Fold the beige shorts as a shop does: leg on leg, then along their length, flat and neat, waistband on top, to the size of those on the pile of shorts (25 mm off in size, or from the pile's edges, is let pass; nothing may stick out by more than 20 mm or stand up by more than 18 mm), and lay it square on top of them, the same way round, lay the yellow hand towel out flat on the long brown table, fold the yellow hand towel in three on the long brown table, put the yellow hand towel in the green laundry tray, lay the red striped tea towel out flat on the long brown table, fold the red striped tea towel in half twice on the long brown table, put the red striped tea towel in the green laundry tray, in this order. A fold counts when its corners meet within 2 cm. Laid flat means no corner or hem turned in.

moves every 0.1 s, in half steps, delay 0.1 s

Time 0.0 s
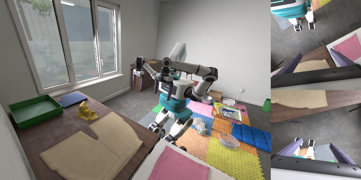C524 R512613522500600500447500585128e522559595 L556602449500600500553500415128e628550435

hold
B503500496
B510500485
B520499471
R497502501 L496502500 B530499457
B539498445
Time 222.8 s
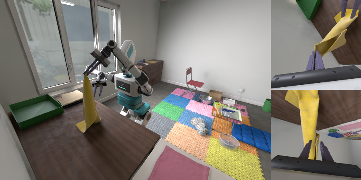C524 R425610458506537407599483499037e369586573 L421556428440565453565574517004e514563439

R514498482496512483500
R504500495
hold
hold
hold
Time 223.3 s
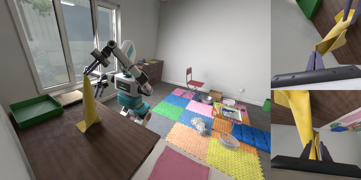C524 R428610455503535406596473493034e369587567 L421556428440564453565574517004e514563439

R500500500
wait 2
R504504484
R506510468500500500496e507496466
R506514464
R507510466500500500494
R507510466
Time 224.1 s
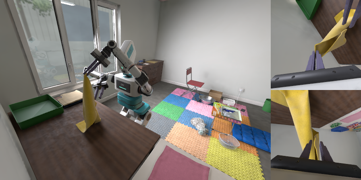C524 R429611449503535406596473493034e370587562 L421556428440565453565574517004e514563439

R507512466
R505512470
R500508477
R499508480
R499508480
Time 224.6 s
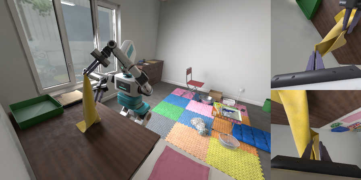C524 R430614441503535406596473493028e372589553 L421556428440564453565574517004e514563439

R502508479
R501508481e506500485
R500504489
R500500496
hold
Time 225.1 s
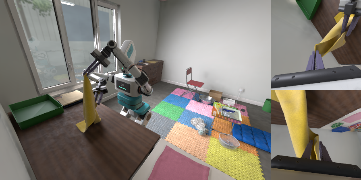C524 R430616436503535406596473493028e373590550 L421556428440565453565574517004e514563439

hold
hold
hold
hold
hold
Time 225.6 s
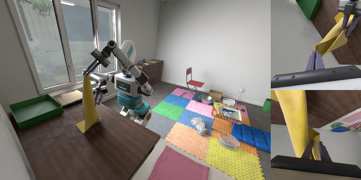C524 R430616436503535406596473493028e373590550 L421556428440564453565574517004e514563439

hold
hold
hold
hold
hold
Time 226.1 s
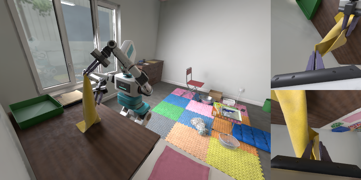C524 R430616436503535406596473493028e373590550 L421556428440564453565574517004e514563439

hold
hold
hold
hold
hold
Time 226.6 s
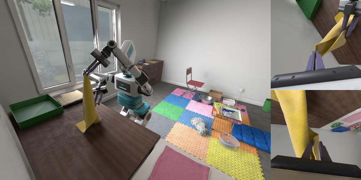C524 R430616436503535406596473493028e373590550 L421556428440564453565574517004e514563439

hold
hold
hold
R497500501500500500493
R496500500500500500486
R496502500
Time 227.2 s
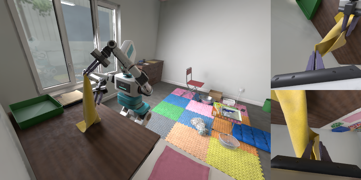C524 R430616436503535406596473493028e373590550 L421556428440564453565574517004e514563439

R496502500500500500480
R496502500
R496502500500500500495
R496500500
R496500500
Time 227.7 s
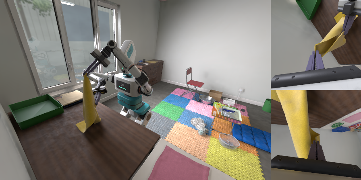C524 R428617436503535406596473493002e372590551 L421556428440564453565574517004e514563439

R496500500
hold
hold
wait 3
R500496500 L500496500
R500488500e501484498 L500486500e499490497
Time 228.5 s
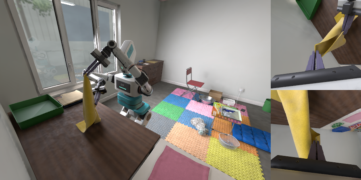C524 R428617436503535406596473493002e372591551 L421556428440564453565574517004e514563439

R500472500e501470498 L500472500e500474496
R502460501e501460498 L500460500e501462498
R502452501e502454501 L500450500e499456504
R500448500e502452501 L499448502e498454506
R500452500e502454501 L501450503e499456502
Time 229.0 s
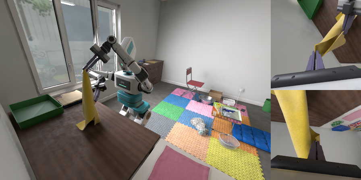C524 R428608436503535406596473493002e372582551 L421547428440565453565574517004e513555440

R500458500e500458500 L500456500e503458499
R500460500e500460500 L500460500e503460497
R500458500e500460500 L500458500e503460499
R500460500e500460500 L500460500e501460498
R500460500e500458500 L500458500e501460498
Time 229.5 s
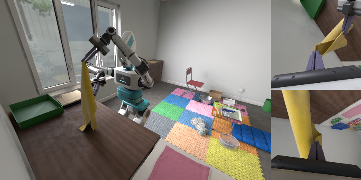C524 R428596436503535406596473493002e372570551 L421535428440564453565574517005e513543440

R500458500e500458500 L500458500e501458498
R500460500e500458500 L500460500e503460499
R500468500e499464497 L500468500e504466495
R500482500e499478497 L500480500e503478493
Le502492494
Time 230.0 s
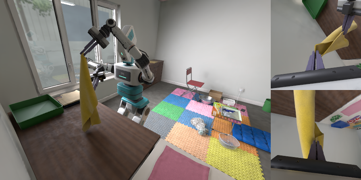C524 R428585436503535406596473493002e372559551 L421524428440564453565574517004e513532440

hold
hold
hold
hold
hold
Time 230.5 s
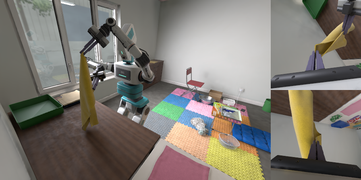C524 R428584436503535406596473493002e372558551 L421523428440564453565574517004e513531439

hold
hold
hold
hold
hold
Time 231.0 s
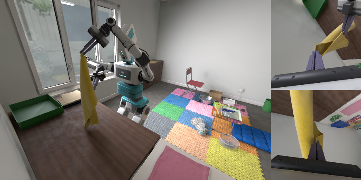C524 R428584436503535406596473493002e372558551 L421523428440564453565574517004e513531439

hold
hold
hold
hold
hold
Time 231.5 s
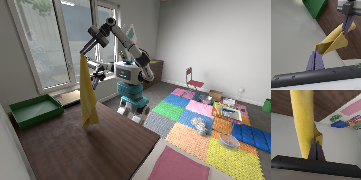C524 R428584436503535406596473493002e372558551 L421523428440564453565574517004e513531439

hold
hold
hold
hold
hold
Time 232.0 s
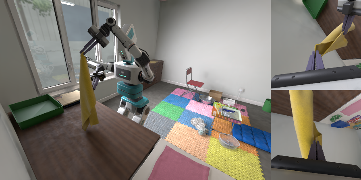C524 R428584436503535406596473493002e372558551 L421523428440564453565574517004e513531439

hold
hold
hold
hold
hold
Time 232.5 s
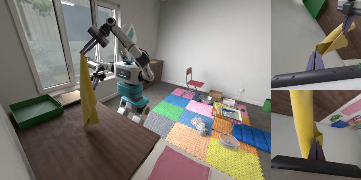C524 R428584436503535406596473493002e372558551 L421523428440564453565574517004e513531439

hold
hold
hold
hold
hold
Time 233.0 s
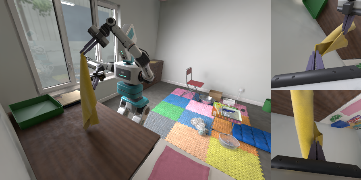C524 R428584436503535406596473493002e372558551 L421523428440564453565574517004e513531439

hold
hold
hold
hold
hold
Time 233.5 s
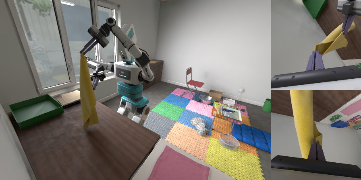C524 R428584436503535406596473493002e372558551 L421523428440564453565574517004e513531439

hold
hold
hold
R502490516503504497500 L499498504508492507500
R507480533507508492500 L498498506517486511500
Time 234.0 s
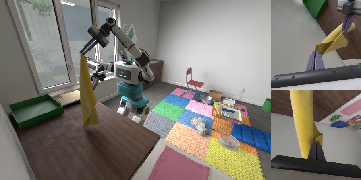C524 R428584436502535406596473492002e372558551 L421523428440564453565574518005e513531439

R509474538510510491500 L499496508521484512500
R508476535510510491500 L497496507520482514500
R508476535508508490500 L497496507520482514500
R508476535507508492500e508468518 L497498507521484512500
R508476535509510493500e511462517 L497498507521484512500
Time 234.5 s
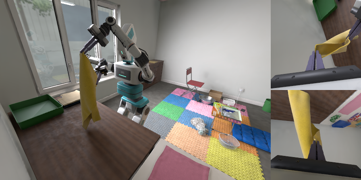C524 R430577446498542409592466482002e373551555 L420523430439566456550575542004e512530440

R505478532509508493500 L498496506521482512500
R494476521507502503500 L501496498523480513500
R479476509507496516500 L501498492522480515500
R475474503507494522500 L502500488522478515500
R475474503506494524500 L502500488523478513500
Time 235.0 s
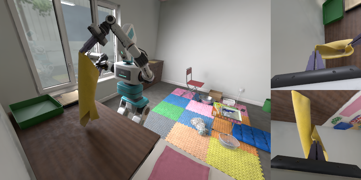C524 R428571452494548413593471478002e375544560 L420522430438567459531569565004e511531440

R475474503506494524500 L504498489523480513500
R475476503504492523500 L504498491522480515500
R475476503504492523500 L502498488522478515500
R475474503506494524500 L502500488523478513500
R475474503507494522500 L502500490523480513500
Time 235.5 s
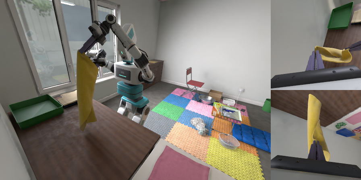C524 R421564453489551415598493484002e376541564 L421522427437567461508555583004e512532439

R477476504507494522500 L504500489522480515500
R474476505504494523500 L502500488524478516500
R475476503504492523500 L502498488525478514500
R475476503506492524500e506486511 L502498490523480513500
R474474505506494524500 L504498491522480515500
